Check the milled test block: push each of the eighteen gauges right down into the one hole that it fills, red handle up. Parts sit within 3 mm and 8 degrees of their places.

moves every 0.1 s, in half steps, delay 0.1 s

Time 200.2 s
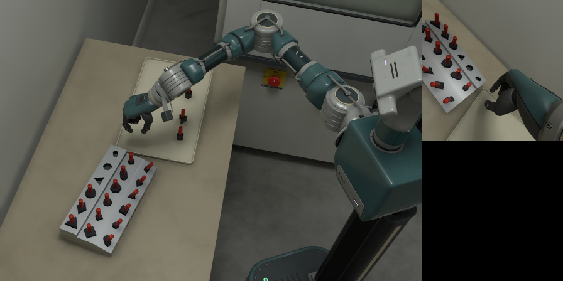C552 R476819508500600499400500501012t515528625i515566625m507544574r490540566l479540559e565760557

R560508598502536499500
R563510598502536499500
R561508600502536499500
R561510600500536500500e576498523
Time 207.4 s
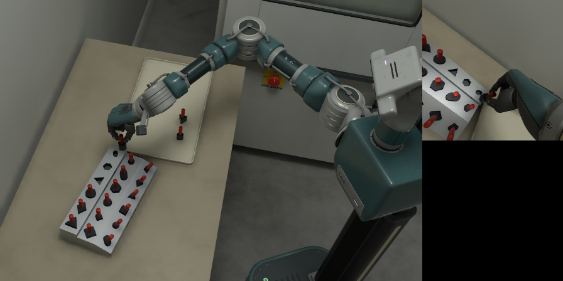C552 R463820496500600500402500519000t515536624i516559625m507544566r490541559l478541553e550759545

R467492444
R479498462
R491508479500500500500
R499512493
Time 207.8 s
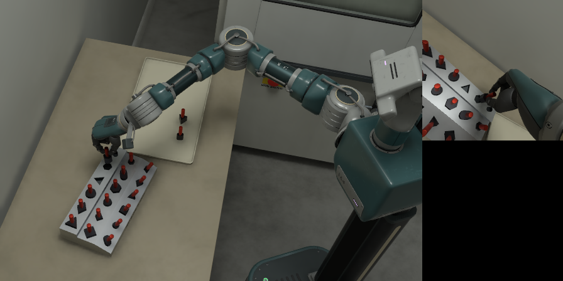C552 R455819484499600500401500516000t515536624i516559625m507544566r490541559l478541553e542760535

R502510499
hold
hold
hold
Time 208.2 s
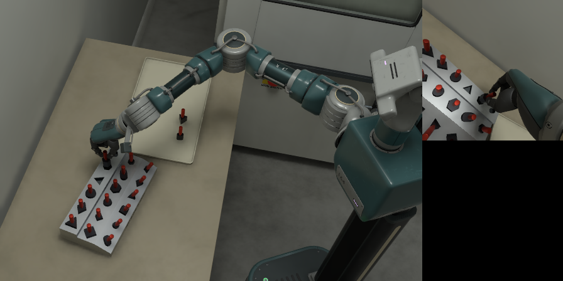C552 R454822483500600500401500516000t515536624i516559625m507544566r490541559l478541553e541761534

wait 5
R504498499
hold
hold
hold
R507504499502492506500
R512508498504486507500
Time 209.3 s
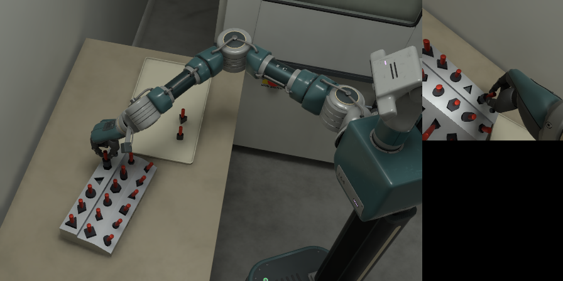C552 R454821483500600500401500516000t515536624i516559625m507544566r490541559l478541553e541761534

R512512498502490506500
R506510498
R503512497
R502512499
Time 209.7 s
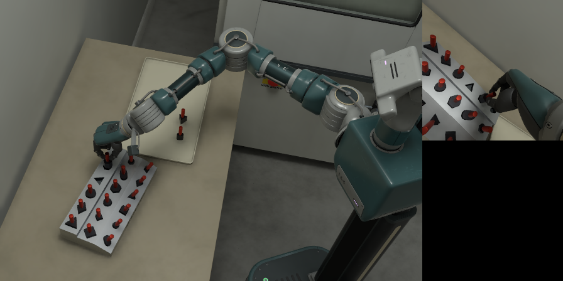C552 R456824483496600501401496510000t515536624i516559625m507544566r490541559l478541553e543762536

R502512499
R502510499
hold
hold
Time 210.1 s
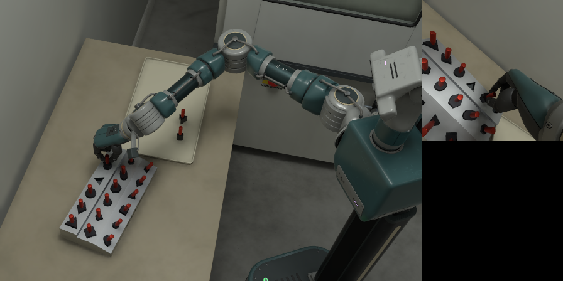C552 R455827483496600501401496510000t515536624i516559625m507544566r490541559l478541553e543763536

hold
R504504499
R504510499
R504510499
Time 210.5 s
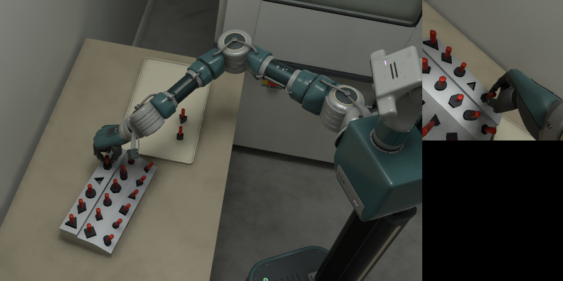C552 R455828483496600501401496510000t515536624i516559625m507544566r490541559l478541553e543763536

R502506499
Re496498495
hold
hold
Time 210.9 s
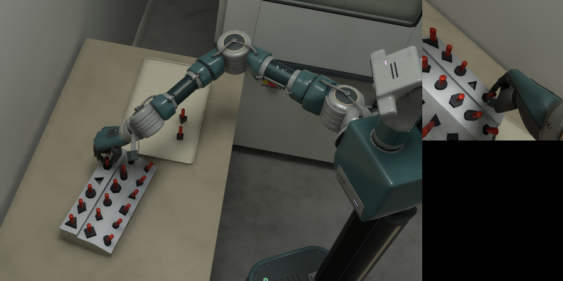C552 R455829483496600501401496510000t515536624i516559625m507544566r490541559l478541553e542763535

hold
Rt500502499i500497499
R504498499t500499500i500499500
Ri500501500
Rt500498500i500502500
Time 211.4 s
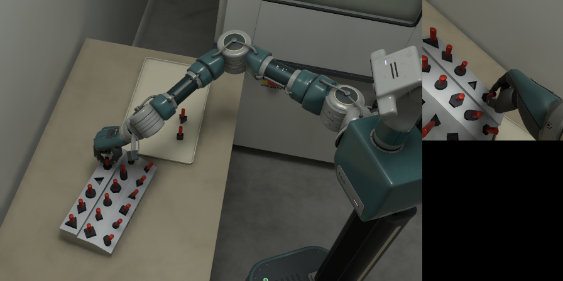C552 R455829483496600501401496510002t515535624i516560626m507544566r490541559l478541553e542763535

Rt500498500i500502500
R502494499t500497500i500503500
R502486499t500494500i499505500m500500502r500500502l500500502
R503476497i499504500m500498504r500499504l500500503
R507464499i499502500m500498504r500499504
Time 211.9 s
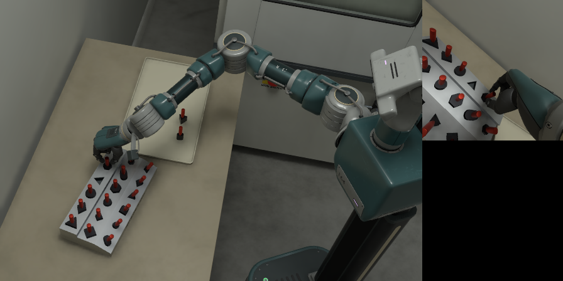C552 R455828483496600501401496510007t515532624i516563626m507544567r490541559l478541554e542763536

R510452502m500499504r500499505
R517454514r500500502l500500502
R531464529r500500502
R548478549500504500500m499501502
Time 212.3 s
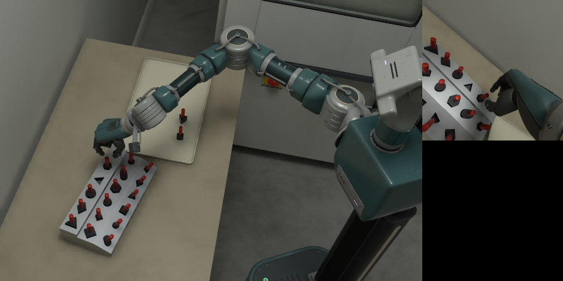C552 R457820484496600501401495510010t515529624i515566626m507542572r490540565l478541557e544760538

R561486564500506500500r500500501l501498502
R569496575500508497500
R576504580500508497500m500501501
R579510583499510498500
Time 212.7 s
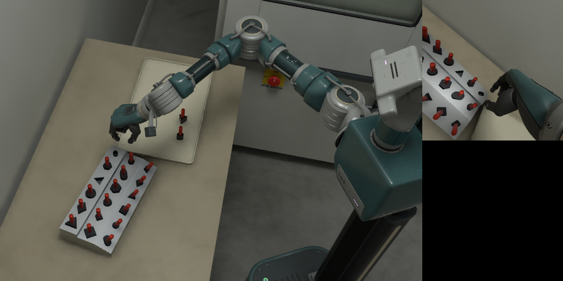C552 R468817497496600501401496513011t515528624i515566626m506543573r490540566l479539559e556760550

R579512583499510498500
R577516584500512497500
R577516584500512497500
R577518584499510496500e596500538
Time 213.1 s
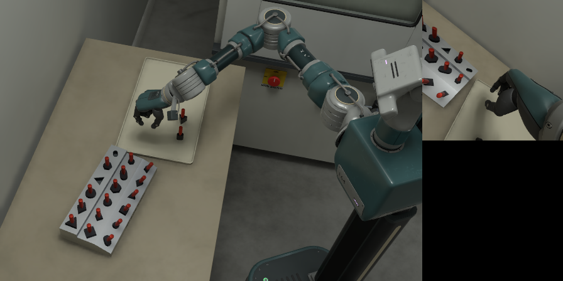C552 R484820514497600501402497521011t515528624i515566626m506544574r490540566l479539559e574760561

R577518581497510497500
R571518577499508498500
R564516569500506500500
R553514558
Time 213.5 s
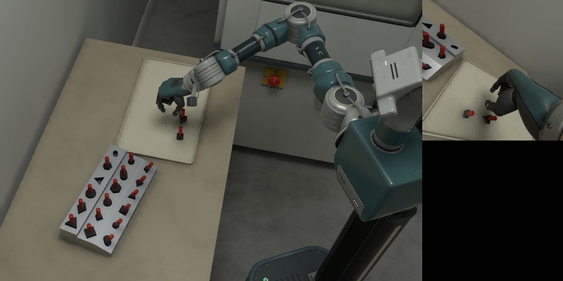C552 R499824531498600500404498528011t515528624i515566626m506544574r490540566l479539559e594759568

R541514544
R526514525
R513514513
R505512503
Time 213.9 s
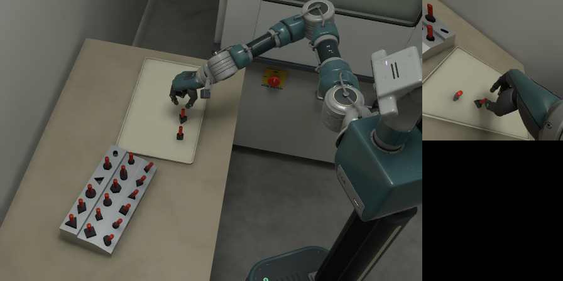C552 R508827541498600500404498529011t515528624i515566626m506544574r490540566l479539559e605757569

R502508499
R500502497
hold
R502498499500502500500
